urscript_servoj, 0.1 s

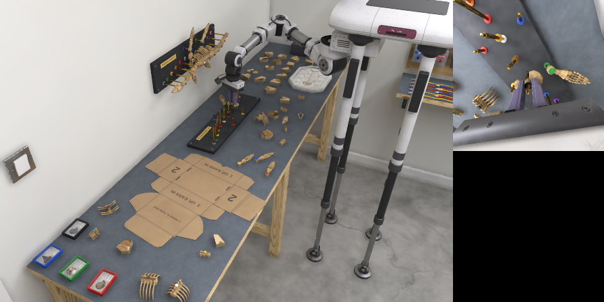R joints 29 104 -97 112 -80 78 10, 653 205 82, 0 1 -100, 94 -33 0, 15. Torso joints 669. Base. Camera -130 1753 1062, 38 -71 -60, -89 -46 -1
servoj([0.5083, 1.8129, -1.6944, 1.9570, -1.3921, 1.3621, 0.1801])
rq_move(221)
set_torso([0.669])
set_base([0.000, 0.000, 0.0000])

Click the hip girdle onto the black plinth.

servoj([0.5006, 1.7923, -1.7250, 1.9591, -1.4227, 1.3396, 0.1894])
rq_move(255)
